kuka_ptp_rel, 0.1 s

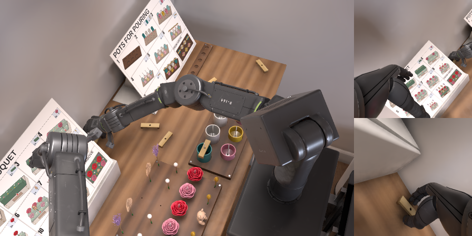R joints 80 16 -123 46 59 -26 52, 723 -187 816, 14 -18 -97, 97 20 11, 32, tips 13 17 104, 20 62 105, 5 62 105, -8 34 56, -18 33 50. L joints 140 36 -120 101 100 -62 52, 542 119 1212, 0 0 -100, -99 17 0, 81, tips 13 10 103, 18 -89 104, 3 -90 105, -11 -90 102, -24 -88 86. Torso joints 736. Base. Camera 85 394 1993, 27 -53 -81, -91 -41 -4

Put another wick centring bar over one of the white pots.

R: GRIP(32.3)
